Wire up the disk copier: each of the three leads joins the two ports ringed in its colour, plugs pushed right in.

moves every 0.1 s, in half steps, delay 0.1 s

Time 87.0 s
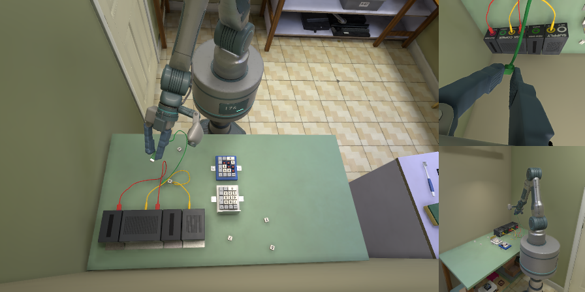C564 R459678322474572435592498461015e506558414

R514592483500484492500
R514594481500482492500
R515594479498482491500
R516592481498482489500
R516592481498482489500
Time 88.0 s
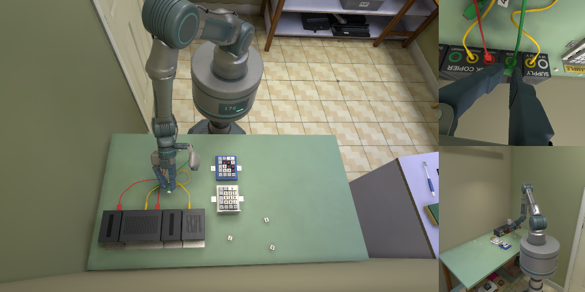C564 R467729309510571430598481495015e476593378

R513558476497486493500
R508530473499492496500
R506506475
R503496486
hold
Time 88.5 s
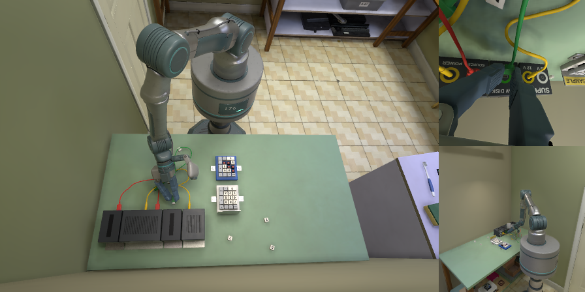C564 R469742302521569431597475505015e472608371

R500496502
hold
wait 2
R504496501
hold
R504496501
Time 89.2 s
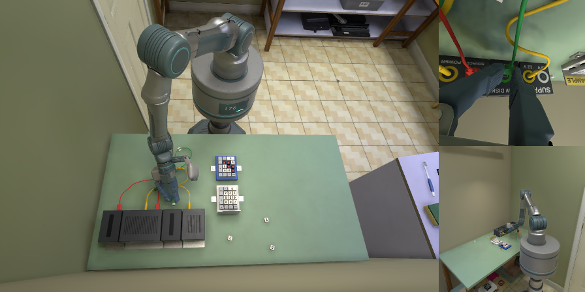C564 R469742301521569431597476505015e472608370

hold
hold
R499498494
R497500487502500498500
R499500485
R503498488
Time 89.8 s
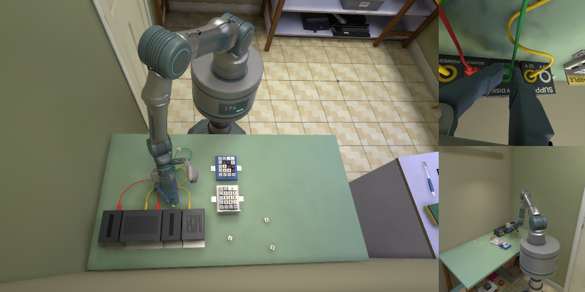C564 R469742299522569431597475505015e472608370

R502496490
R502496492
R502496492
R502498492
R501498496
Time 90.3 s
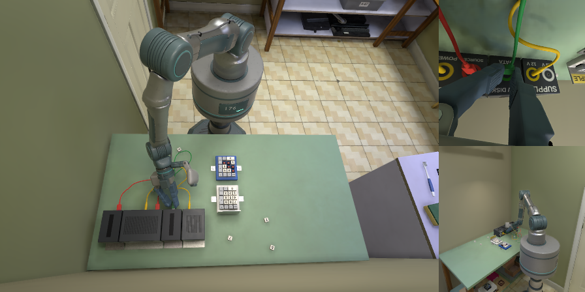C564 R469742295522570431597475505015e473609369

hold
hold
R499496494
R501496486
R500496482
